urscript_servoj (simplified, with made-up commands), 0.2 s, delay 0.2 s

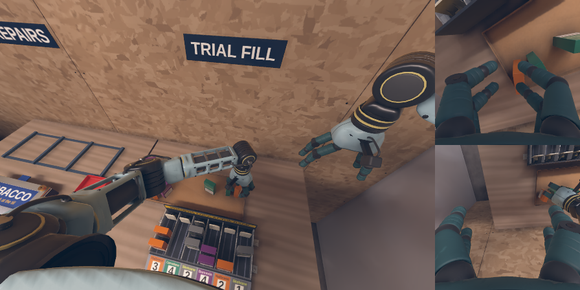R joints 100 50 -85 109 100 -99 -30, 441 -182 443, 0 0 -100, 0 100 0, 112, tips 19 -66 131, 19 66 131, -19 66 131, -19 -66 131. L joints 48 13 -70 73 -126 86 119, 459 28 138, -8 -5 -100, 41 91 -8, 27, tips 19 22 131, 19 -22 131, -19 -22 131, -19 21 131. Torso joints 938. Base. Head 17 49. Camera 129 22 785, 63 20 -75, 30 -95 0
right: servoj([1.7377, 0.8693, -1.4903, 1.9055, 1.7411, -1.7311, -0.5164])
right: rq_move(0)
right: set_thumb([0.019, -0.066, 0.131])
right: set_index([0.019, 0.066, 0.131])
right: set_middle([-0.019, 0.066, 0.131])
right: set_ring([-0.019, -0.066, 0.131])
left: servoj([0.8436, 0.2245, -1.2234, 1.2697, -2.1947, 1.4949, 2.0839])
left: rq_move(193)
left: set_thumb([0.019, 0.022, 0.131])
left: set_index([0.019, -0.022, 0.131])
left: set_middle([-0.019, -0.022, 0.131])
left: set_ring([-0.019, 0.021, 0.131])
set_torso([0.938])
set_base([0.000, 0.000, 0.0000])
set_head([0.3014, 0.8492])

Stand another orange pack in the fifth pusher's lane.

right: servoj([1.7378, 0.8698, -1.4899, 1.9068, 1.7420, -1.7310, -0.5154])
left: servoj([0.8885, 0.0958, -1.2242, 0.9910, -2.2712, 1.4028, 2.1691])
left: rq_move(191)
left: set_ring([-0.019, 0.022, 0.131])
